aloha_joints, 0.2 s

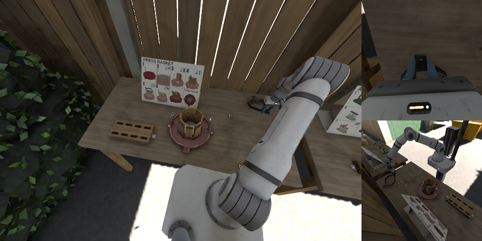R joints 23 56 79 0 45 146, 649 -255 70, 0 0 -100, -18 98 0, 26. Torso joints 565. Base. Camera -7 166 784, 54 12 -83, 22 -98 0
[0.409, 0.978, 1.376, 0.000, 0.786, 2.556, 0.24, 0.565, 0.000, 0.000, 0.000]

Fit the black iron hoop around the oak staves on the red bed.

[0.410, 0.968, 1.384, 0.005, 0.784, 2.552, 0.00, 0.565, 0.000, 0.000, 0.000]
